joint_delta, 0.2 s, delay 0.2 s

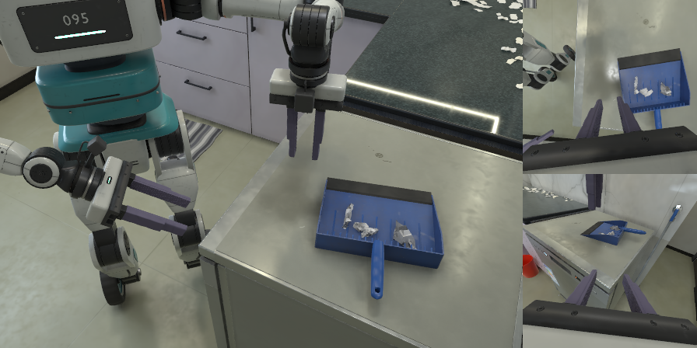R joints 95 22 -120 101 -116 4 -153, 475 122 87, 22 82 -53, 97 -25 0, 62. L joints 80 64 -63 96 -93 109 1, 457 384 172, 0 1 -100, 50 87 1, 34. Torso joints 371. Camera 1060 128 728, -70 19 -69, 28 96 -2

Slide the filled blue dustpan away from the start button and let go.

R499501502500499502500500 L504503504508510510508500
